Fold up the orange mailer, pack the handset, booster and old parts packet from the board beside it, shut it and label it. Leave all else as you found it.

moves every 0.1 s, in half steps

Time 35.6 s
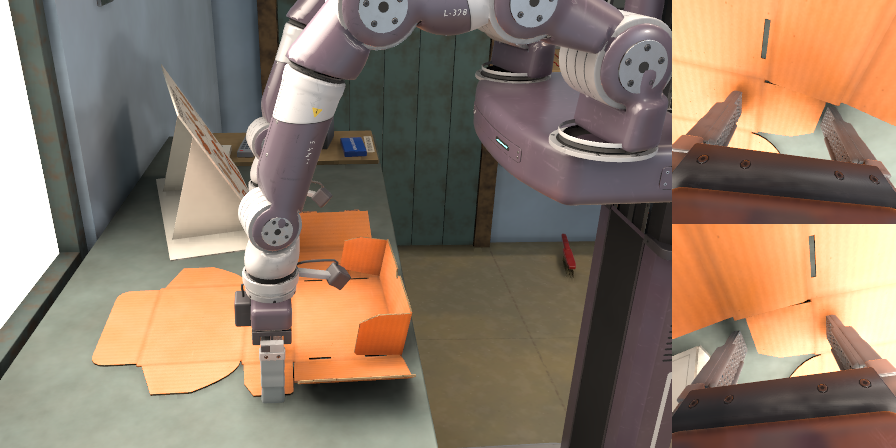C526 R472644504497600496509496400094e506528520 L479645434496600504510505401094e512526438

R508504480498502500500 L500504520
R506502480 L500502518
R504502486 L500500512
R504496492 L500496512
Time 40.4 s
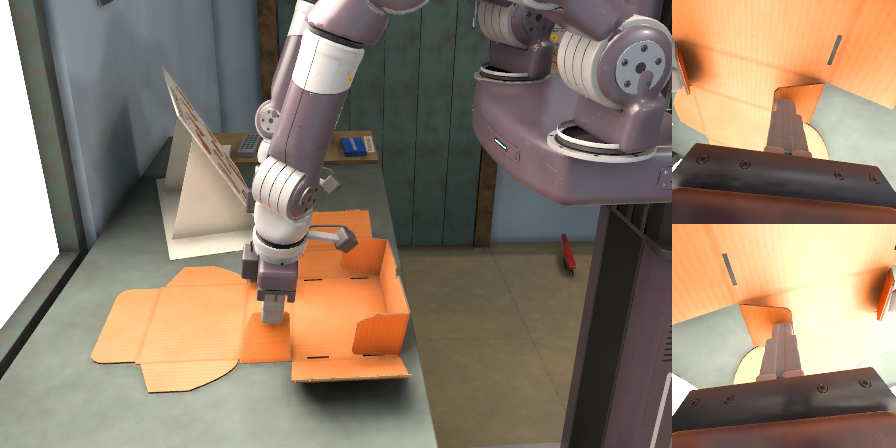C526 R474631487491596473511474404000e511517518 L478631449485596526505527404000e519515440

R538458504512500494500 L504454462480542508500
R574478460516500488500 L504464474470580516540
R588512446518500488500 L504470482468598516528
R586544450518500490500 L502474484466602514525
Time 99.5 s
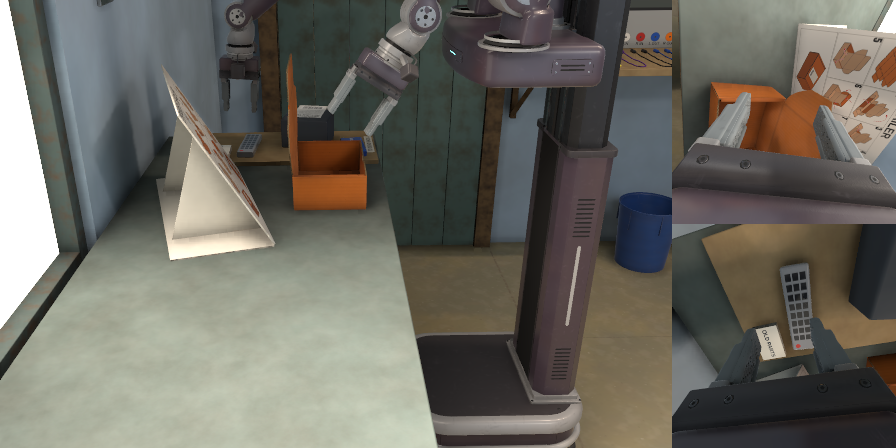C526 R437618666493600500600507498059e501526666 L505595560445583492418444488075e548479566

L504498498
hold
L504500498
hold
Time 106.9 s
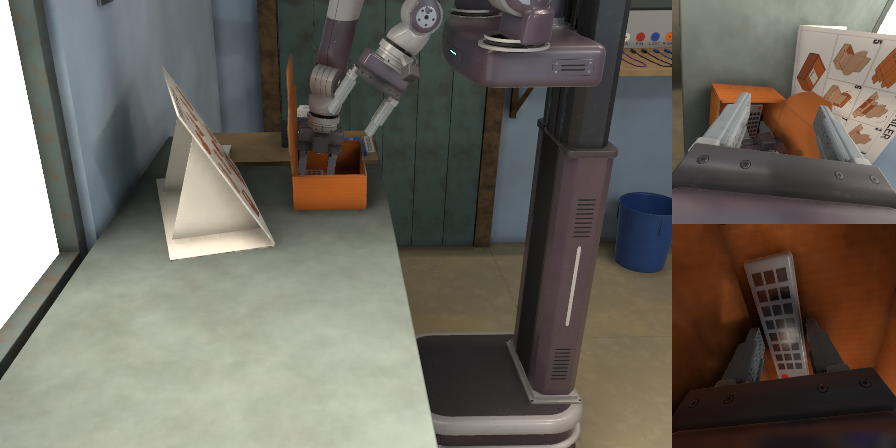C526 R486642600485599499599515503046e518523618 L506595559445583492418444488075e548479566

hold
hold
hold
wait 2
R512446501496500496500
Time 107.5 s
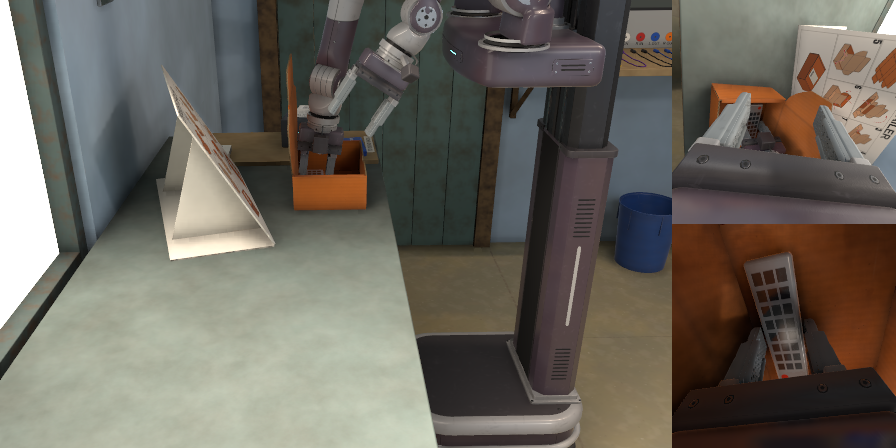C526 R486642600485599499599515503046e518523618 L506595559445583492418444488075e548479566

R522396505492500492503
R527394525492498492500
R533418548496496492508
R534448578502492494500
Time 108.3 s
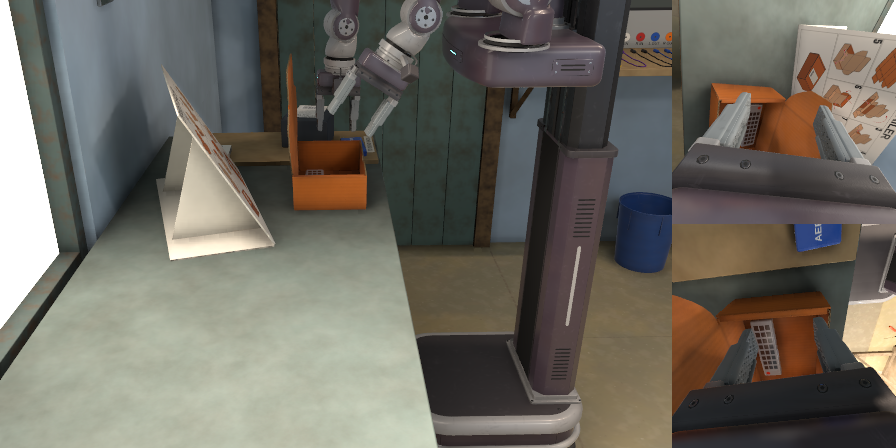C526 R499619629494600497599506511066e519494638 L506595559445583492418444488075e548479566

R541494624504498494506
R541494624504502492500
R540494614502506492500
R526496571500504494500
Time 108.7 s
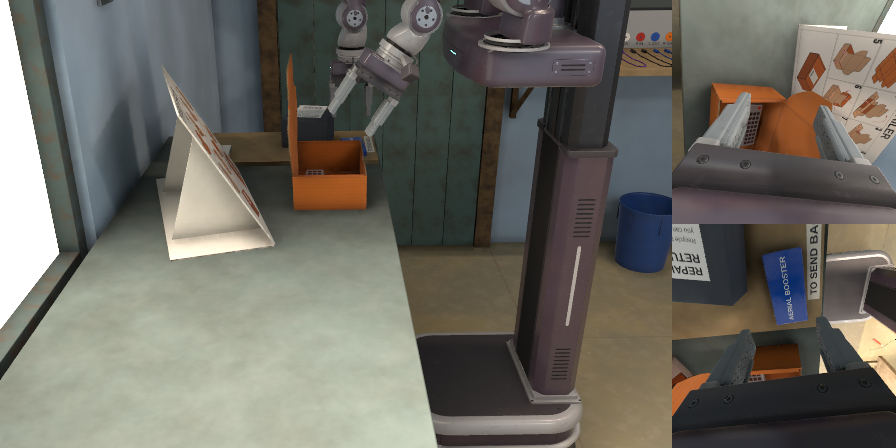C526 R508618655499600500599501510072e516492657 L506595560445583492418444488075e548479566

R507496524
Re516500503
Re518500501
Re518502501
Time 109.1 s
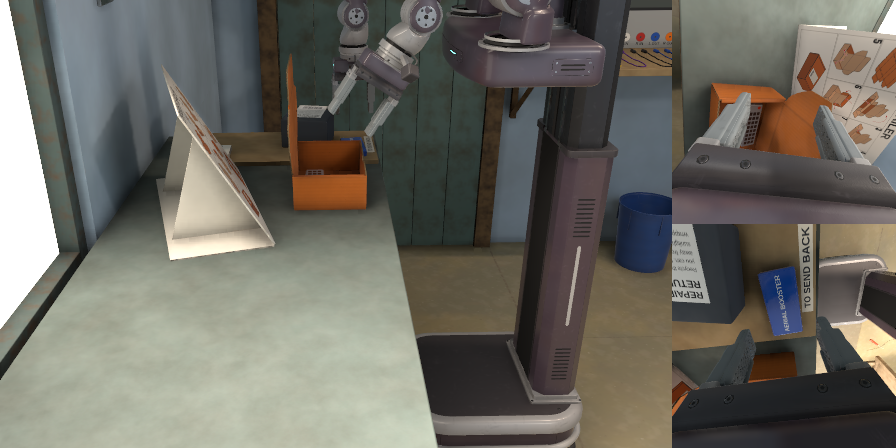C526 R509618658500600500599500510072e516492660 L506595560445583492418444488075e548479566

Re516502501
hold
hold
R502534506
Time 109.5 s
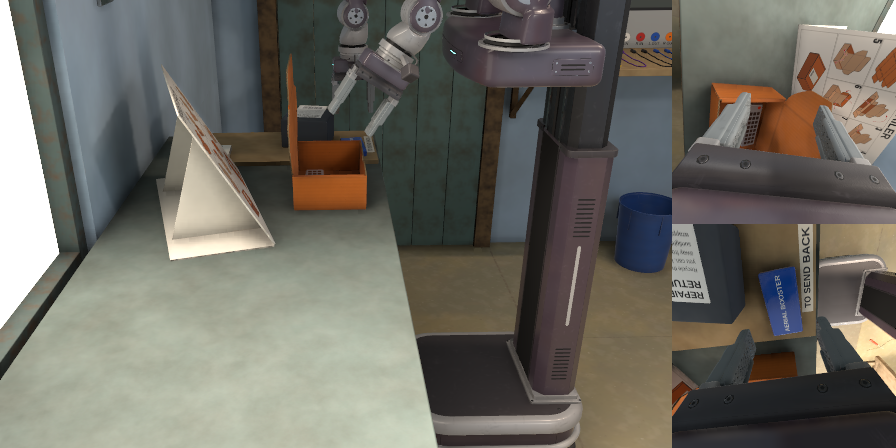C526 R509618659500600500600500510072e516491659 L506595560445583492418444488075e548479566

R503572510
R502584506
R502576502
R504558500
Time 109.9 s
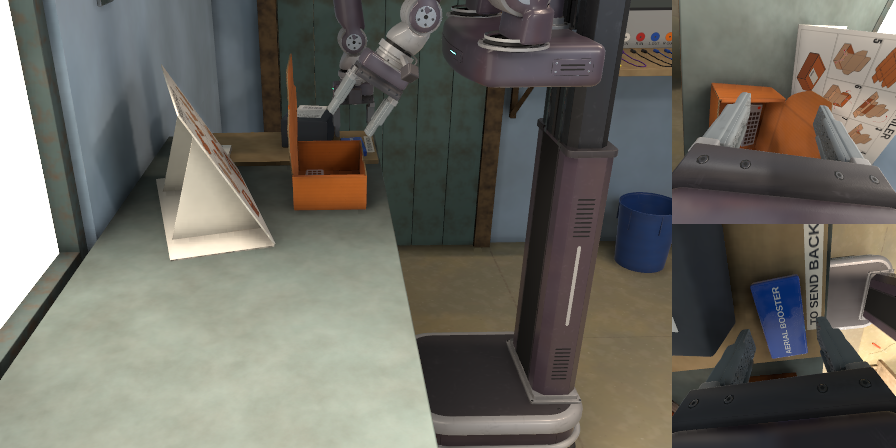C526 R508635660501600500599499510072e508508660 L506595560445583492418444488075e548479566

R504536500
R504522500
R502514502
hold
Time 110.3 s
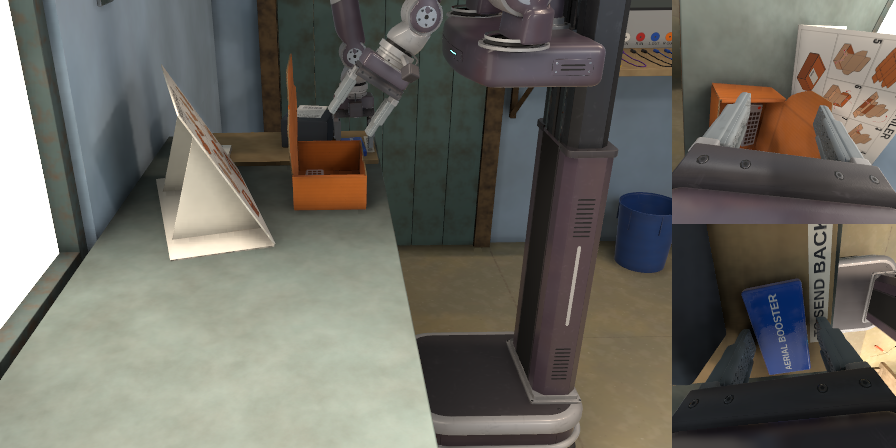C526 R509641660500600500599500510072e506515660 L506595560445583492418444488075e548479566

R500500500
R500498500500500500495
R502498500
R502498500500500500495
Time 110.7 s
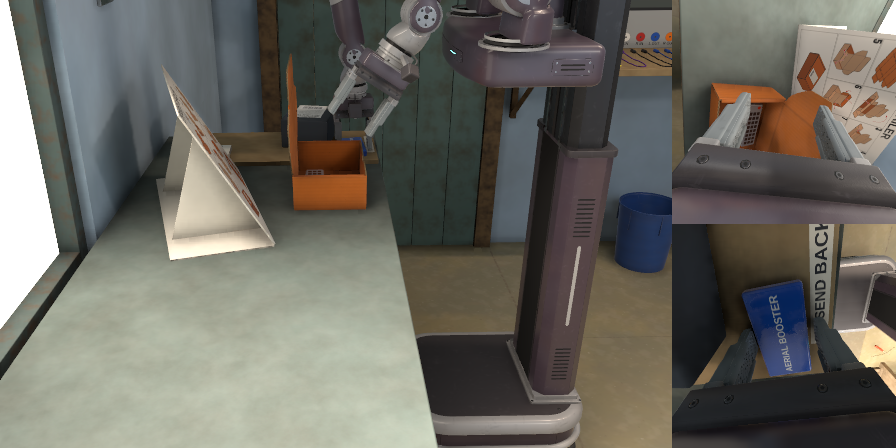C526 R509641660501600500599499510067e506515660 L506595560445583492418444488075e548479566

R502500500500500500495
R500500500500500500495
R502498500500500500496
R502498500
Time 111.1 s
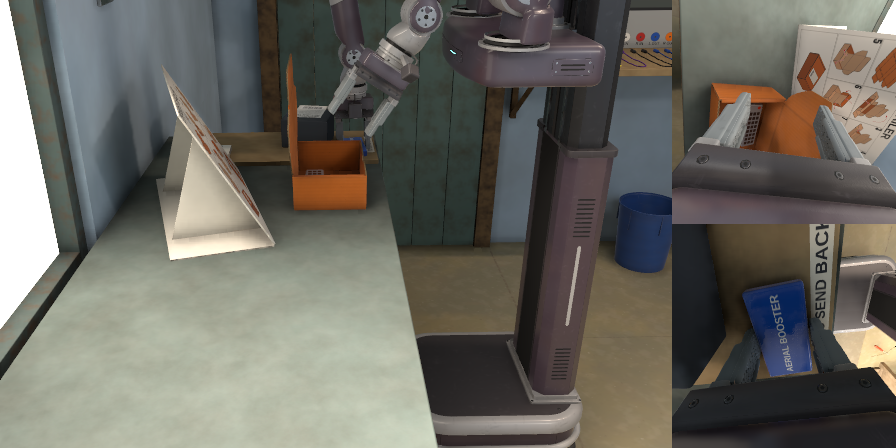C526 R509641660501600500599499510058e506515660 L506595560445583492418444488075e548479566

hold
R502498500500500502495
hold
R502498500500500500495
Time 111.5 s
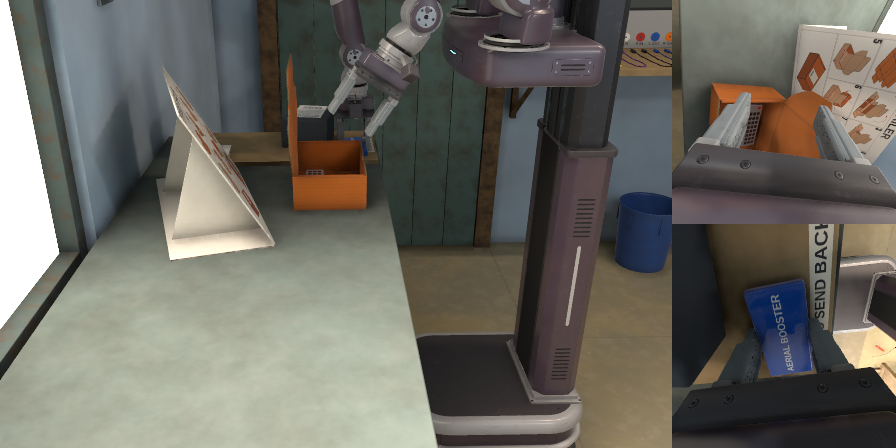C526 R509641660500600500599500510055e506515660 L506595560445583492418444488075e548479566

hold
hold
hold
R500446502
R500392502
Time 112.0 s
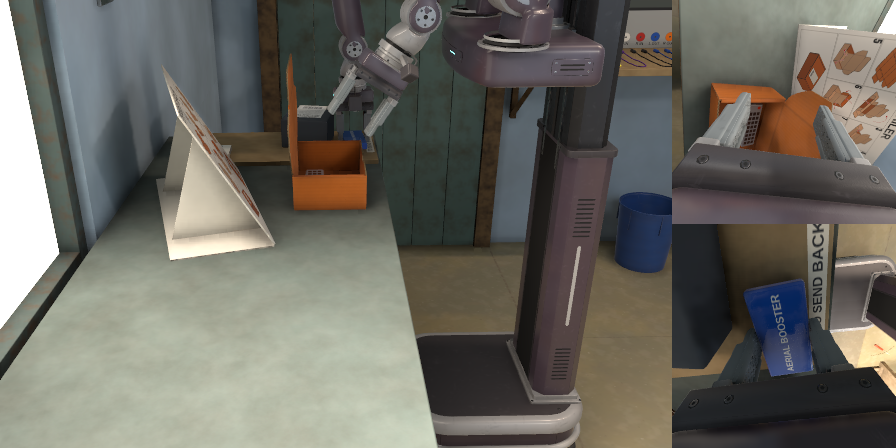C526 R508633660500600500599500510055e508510660 L505595560445583492418444488075e548479566

R502374500
R502378496
R499406474500498498500
R495440448500496498500
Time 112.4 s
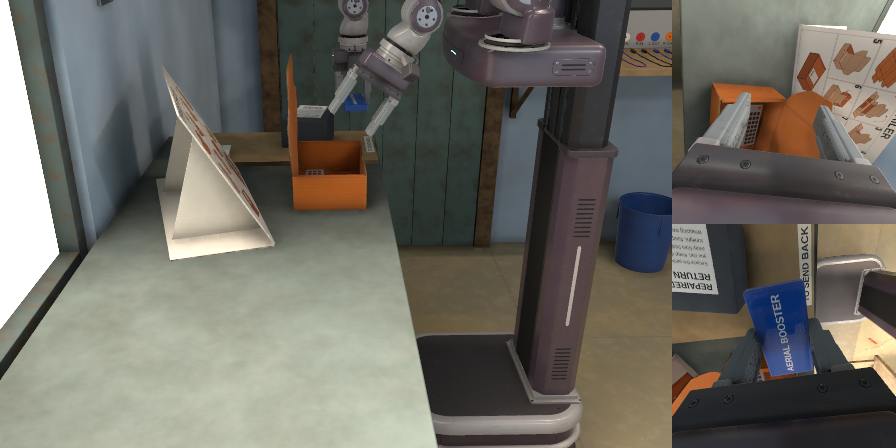C526 R508612657500600500599500510055e520486659 L506595560445583491418444488075e548479566

R490478416500496498500
R486508391500496496500
R486522379
R487524376498500498500
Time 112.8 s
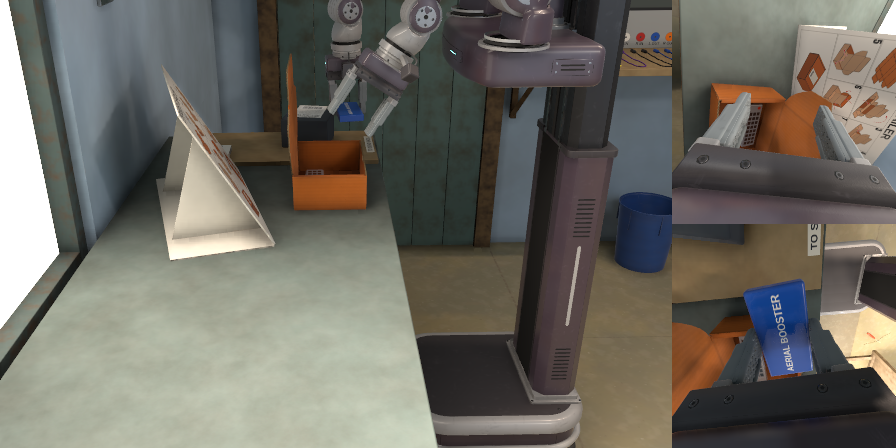C526 R505612632502600501599498513055e522488642 L506595559445583491418444488075e548479566

R489524376498504500500
R488526378498506500500
R482534383498510498500
R480538395498514498500
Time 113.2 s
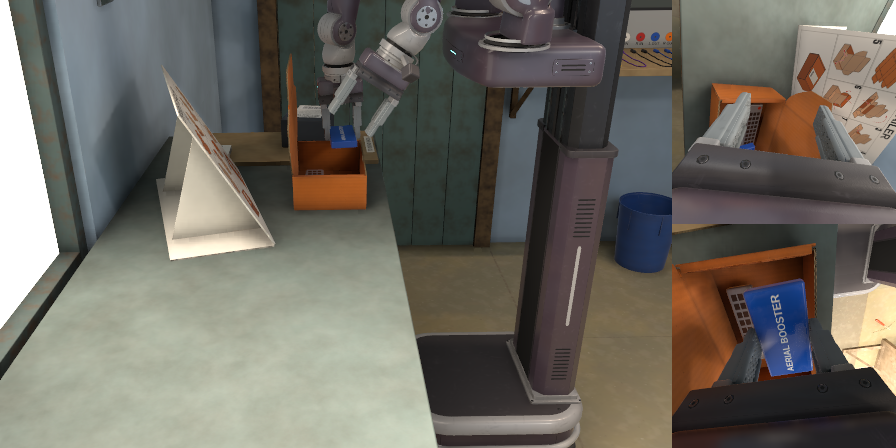C526 R502618609504600501600496508055e523498625 L506595559445583491418444488075e548479566

R489526437498510500500
R497508480
hold
hold
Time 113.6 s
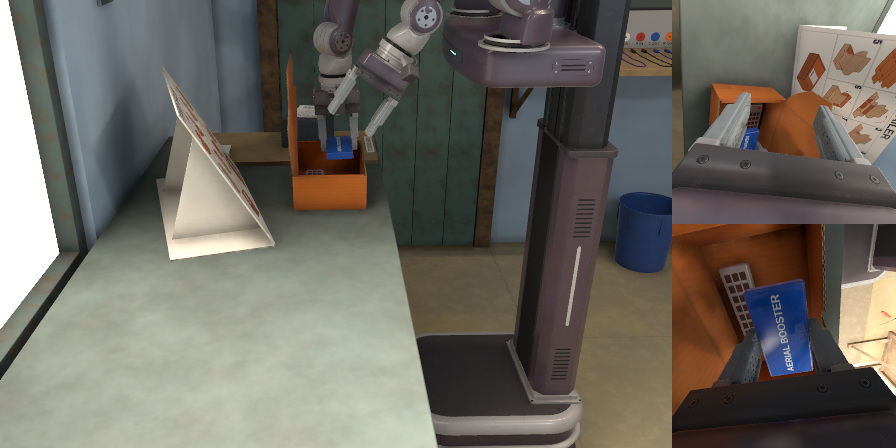C526 R500622601504600500600496504055e523503621 L506595559445583492418444488075e548479566

hold
hold
R500498500
hold
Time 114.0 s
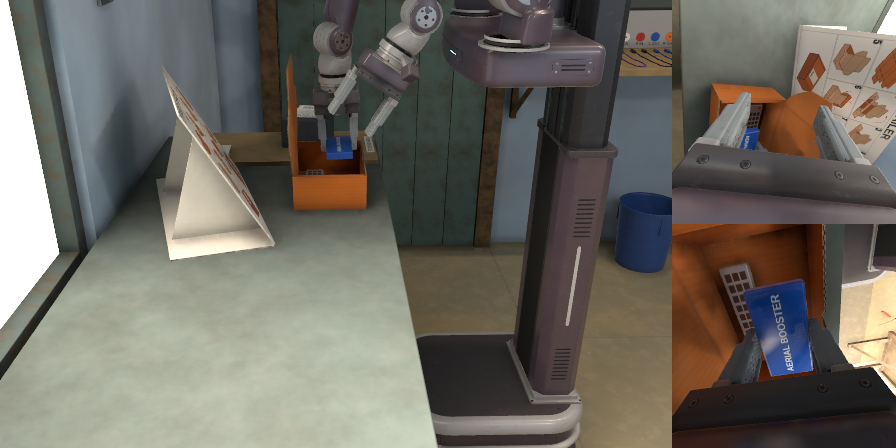C526 R500622600504600500600496504055e523503620 L506595559445583492418444488075e548479566

hold
hold
R504530504500500496500
R506564506500502492500
R506576504500502494500
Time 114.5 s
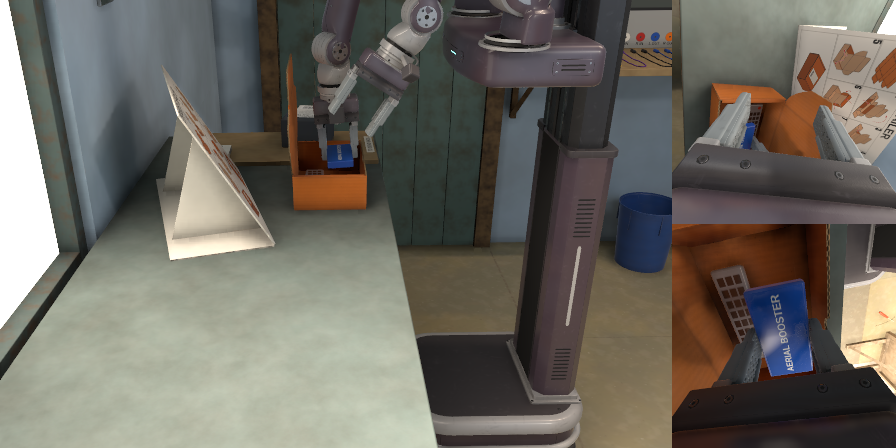C526 R501629601507600500600493503055e521510620 L506595559445583492418444488075e548479566

R506570502500500498500
R508556502
R508538502
R506522502
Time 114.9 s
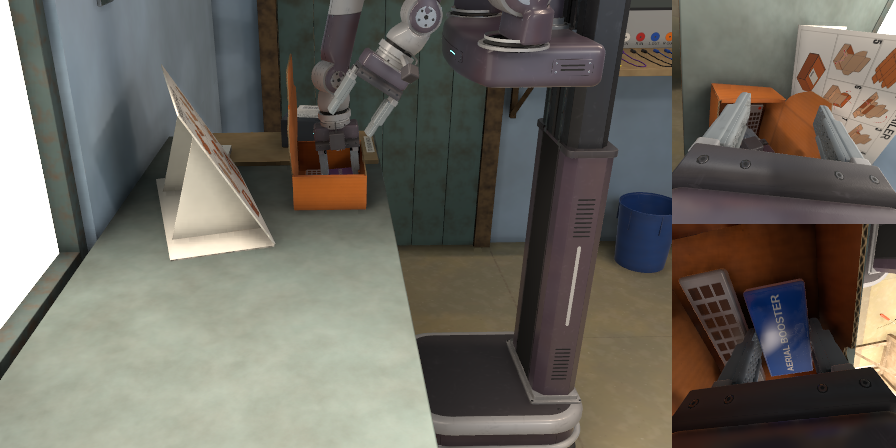C526 R502642601508600501600492503055e519521618 L506595559445583492418444488075e548479566

R502512502
R494508504
R488510505502500498510
R490510503500500498503
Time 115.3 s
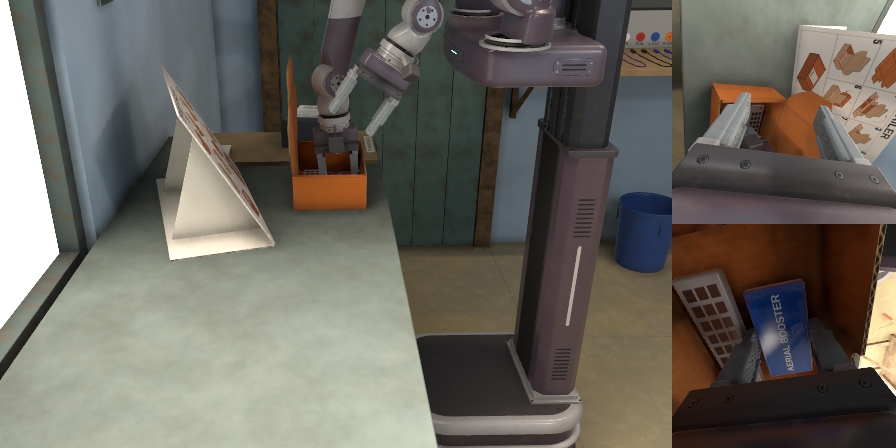C526 R501644601508600500600492503065e518524618 L506595559445583492418444488075e548479566

R494504502500500500495
hold
hold
hold
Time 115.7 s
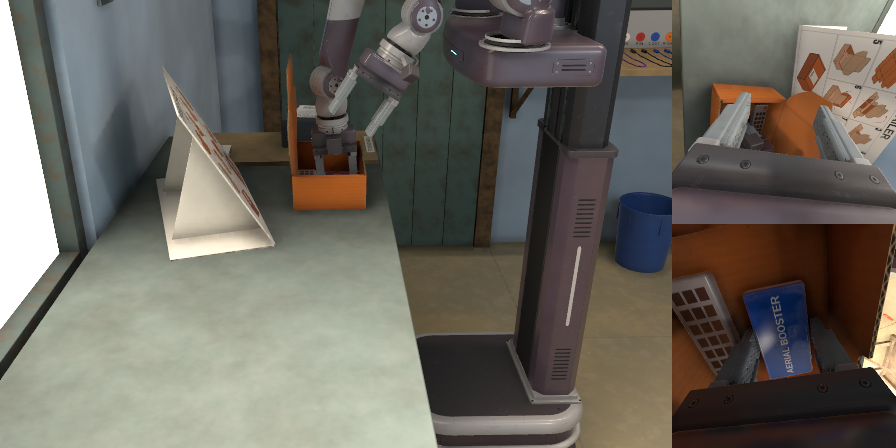C526 R500644601507600500600493503060e518524618 L506595559445583492418444488075e548479566

hold
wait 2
R498450502502498500500
R496398504504498502500
R497388520504506504500
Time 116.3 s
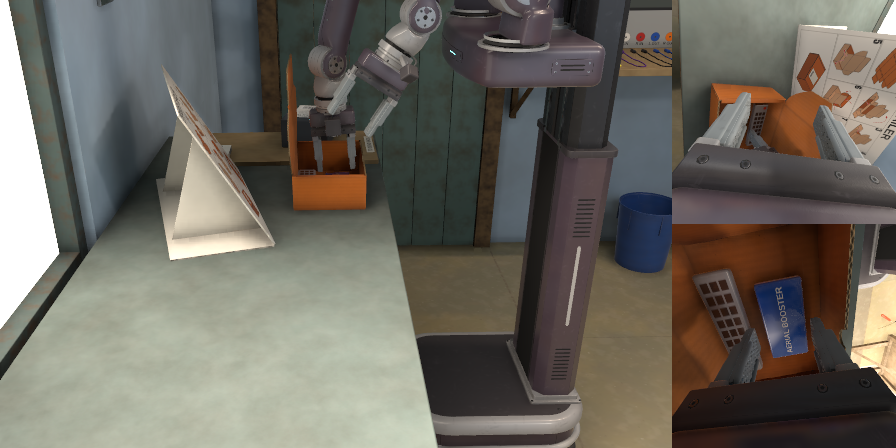C526 R499630602506600501600494503060e520514619 L505595559445583492418444488075e548479566

R498408540504516504503
R498438572502532506500
R497462602500548508504
R496478618498558508500
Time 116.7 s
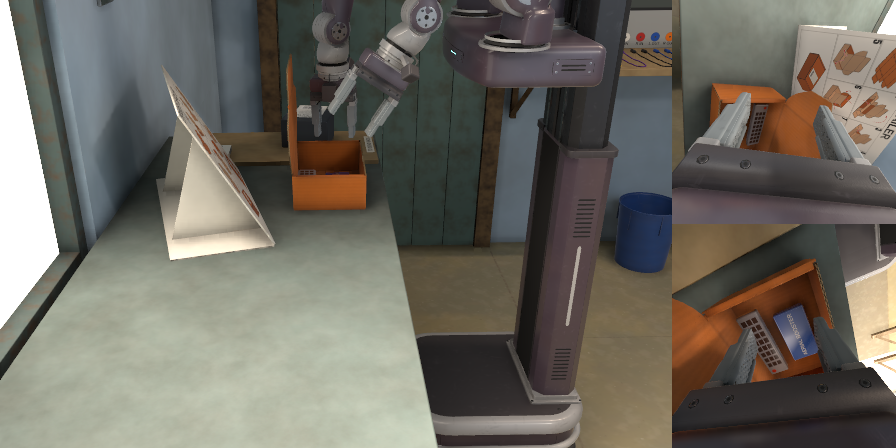C526 R498618619501600501597499475067e521498630 L506595559445583492418444488075e548479566

R497484624496562508503
R499486628498566508500
R499486626498568508504
R492486619498568508500
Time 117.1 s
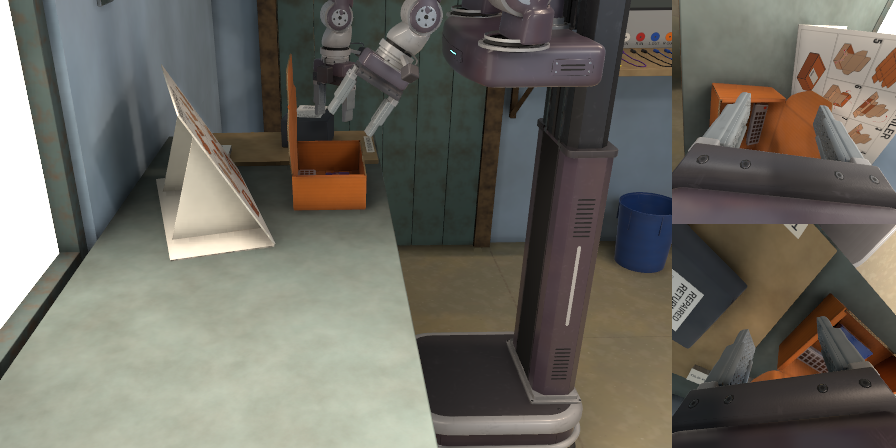C526 R496616646494600499573503431074e517492649 L506595560445583492418444488075e548479566

R480488607499564510504
R452492581499556510500
R421494550499546510503
R393494526499538510500
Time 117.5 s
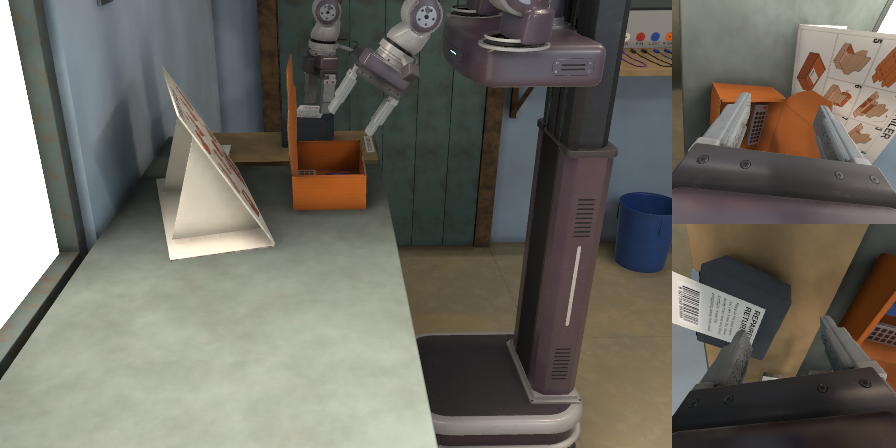C526 R483615661487599500541505409081e515493662 L506595560445583492418444488075e548479566

R378496510497534510504
R378500498497530510500
R379502490497526510504
R381506478495524512500
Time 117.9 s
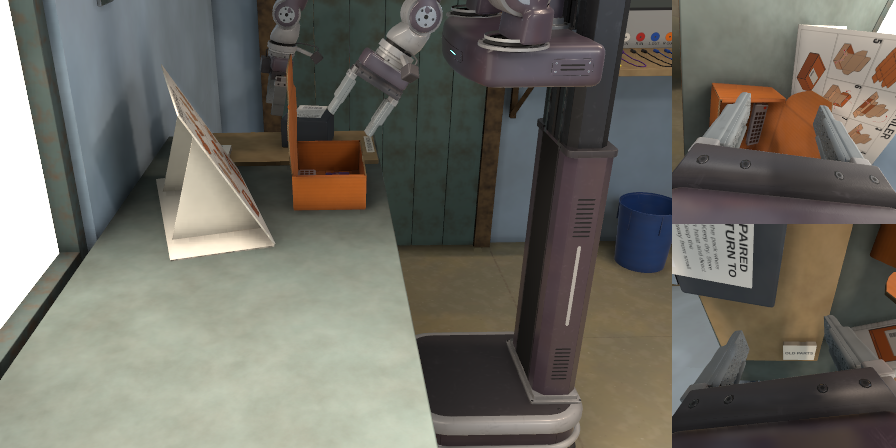C526 R459615660482598500522504402089e509502662 L506595560445583492418444488075e548479566

R384508464495522512503
R385510454495520512500
R395512453493518512500
R438506469494512508500
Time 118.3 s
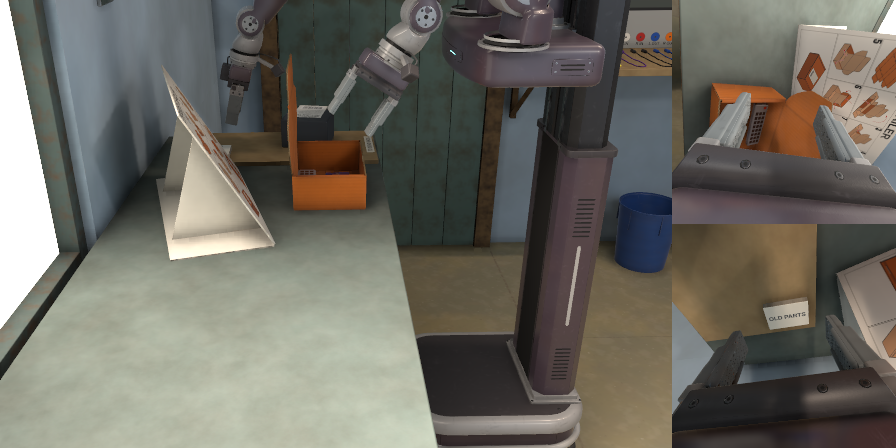C526 R435618651475597499506501400092e503519658 L506595560445583492418444488075e548479566

R479500489
hold
hold
hold
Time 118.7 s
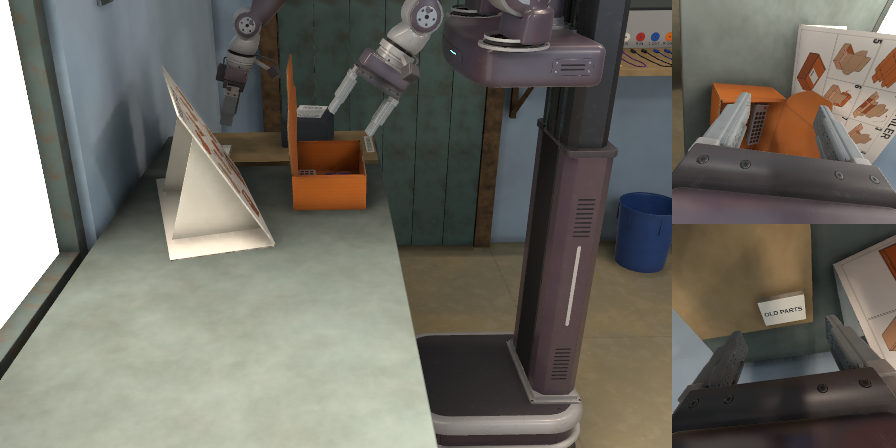C526 R432618650473596499504500400092e503522657 L506595560445583492418444488075e548479566

hold
R488532503498498504500
R476566505496498508500
R476578503
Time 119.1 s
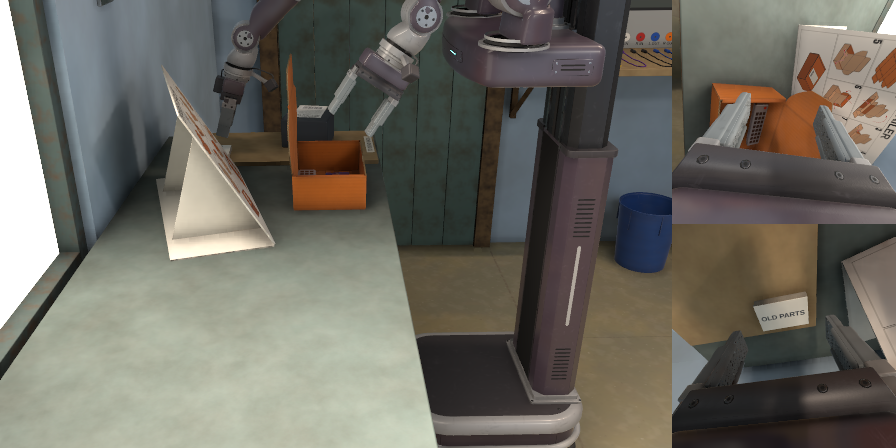C526 R428628650470595497505498400092e502530658 L506595559445583492418444488075e548479566

R478572501
R484556499
R490538499
R494522500
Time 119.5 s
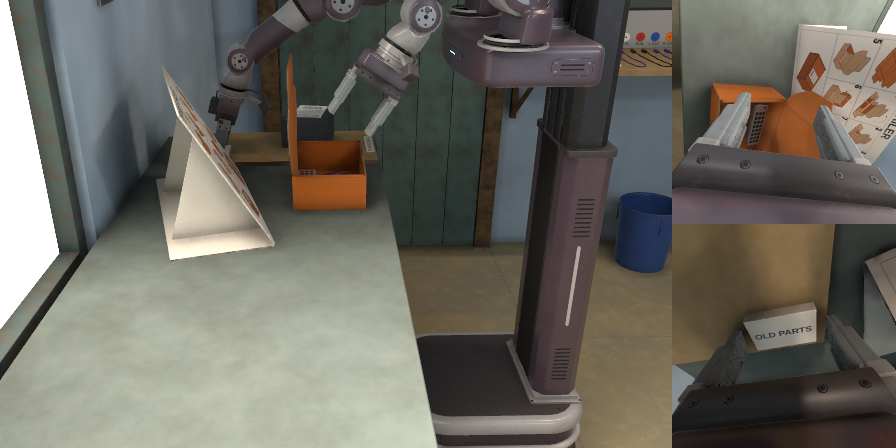C526 R424639650470595497505498400092e503551658 L506595560445583492418444488075e548479566

R498514500
hold
hold
hold
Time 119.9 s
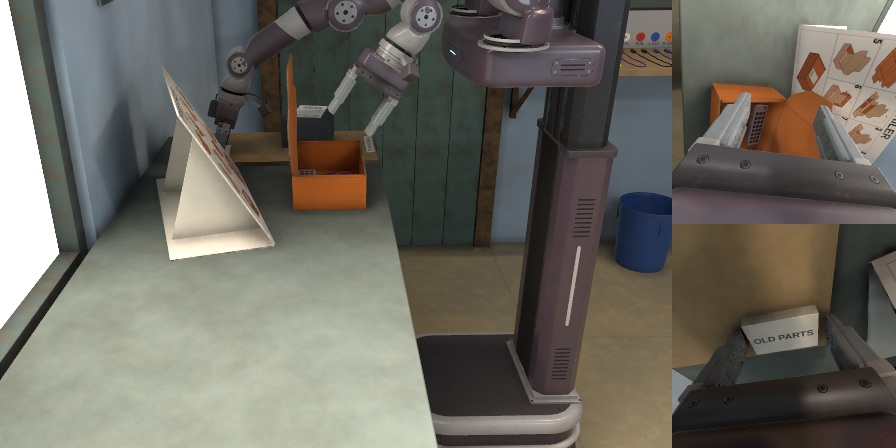C526 R424640650470595497505498400092e504557658 L506595560445583492418444488075e548479566

R504498502500500502497
R504498502500500502496
hold
R502498500
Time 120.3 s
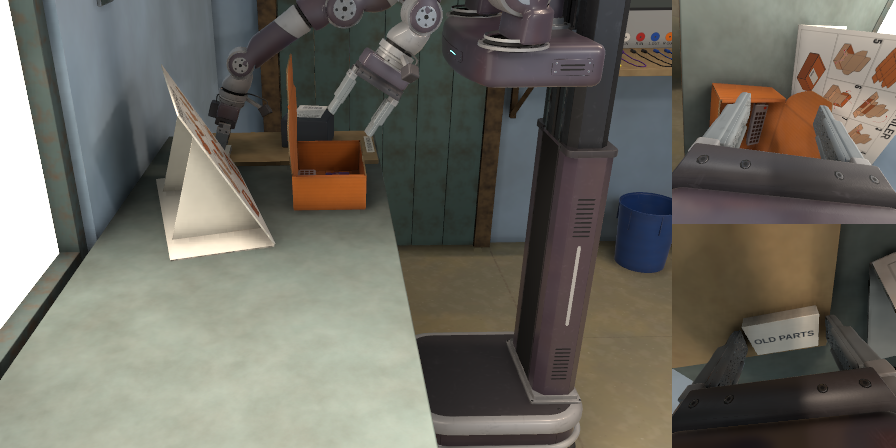C526 R424640650469595497505498400092e504555658 L506595560445583492418444488075e548479566

hold
hold
R502498500500500500497
hold
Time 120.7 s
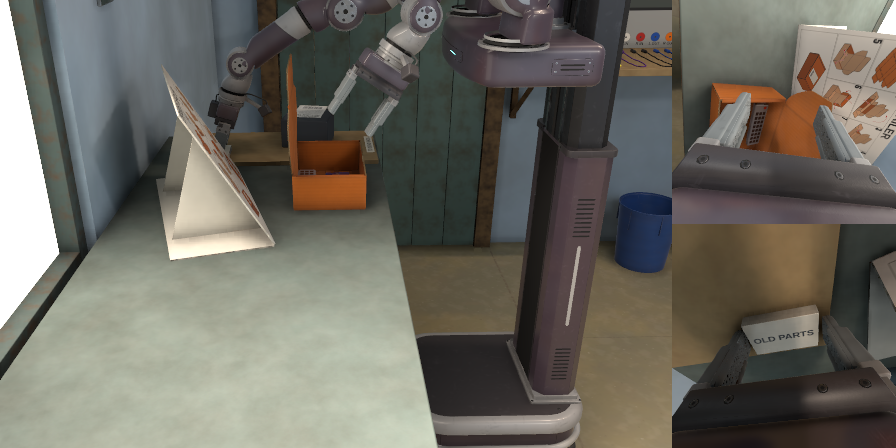C526 R424641650469595497505499400085e504556658 L506595560445583492418444488075e548479566

R504498500500500500497
hold
R504498502500500500497
hold
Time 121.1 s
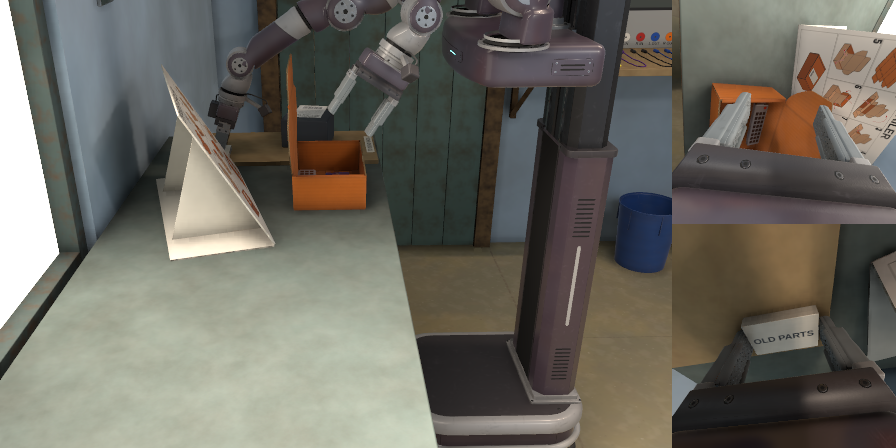C526 R424641650470595497505499400079e504556658 L506595560445583492418444488075e548479566

R504498500500500500497
hold
R504498500498500500497
hold
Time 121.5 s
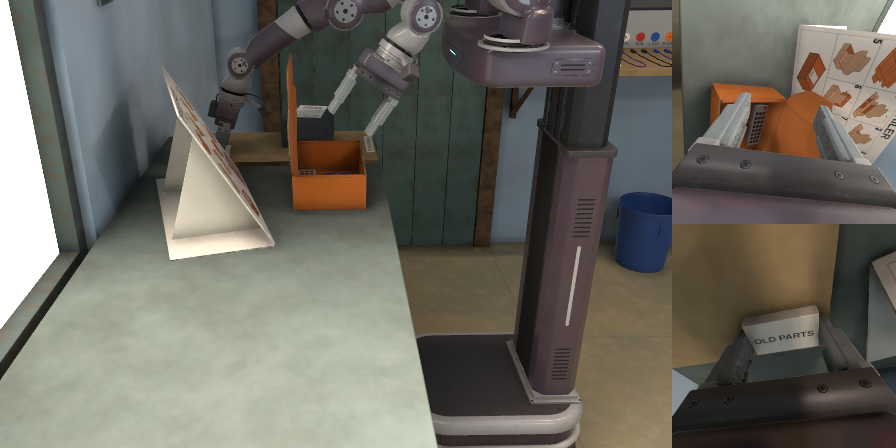C526 R424640650470595497505498400074e504556658 L506595560445583492418444488075e548479566

R502498502500500500497
hold
hold
R504498500
